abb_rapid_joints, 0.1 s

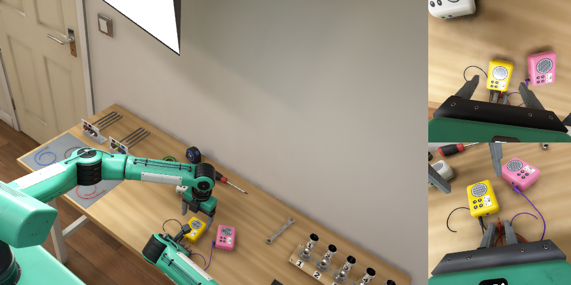R joints 63 30 -90 113 20 -86 92, 589 -81 16, 67 -6 -74, -9 -100 -1, 22. L joints 79 2 -84 59 80 -91 61, 679 -55 79, -5 0 -100, 7 -100 0, 91. Torso joints 609. Camera -81 -498 1213, 66 37 -66, 57 -81 13
T_ROB_R: MoveAbsJ [62.5,30.0,-90.4,112.7,19.8,-86.2,91.9], vmax, fine, tool0;
T_ROB_R: g_MoveTo 22.4;
T_ROB_L: MoveAbsJ [79.3,2.1,-83.6,59.2,79.8,-90.8,60.8], vmax, fine, tool0;
T_ROB_L: g_MoveTo 91.3;
Set_torso [609.4];

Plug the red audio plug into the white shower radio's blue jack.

T_ROB_R: MoveAbsJ [62.5,30.1,-90.4,112.7,19.9,-86.2,91.9], vmax, fine, tool0;
T_ROB_R: g_MoveTo 0.4;
